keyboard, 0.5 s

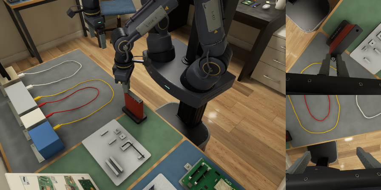R -211 462 793, 0 100 0, -57 0 82, 110. L -72 561 575, 0 100 0, -22 0 -97, 14. Base. Camera 699, -1 72 69, 100 1 0

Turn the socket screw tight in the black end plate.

L> f1 e30 x14
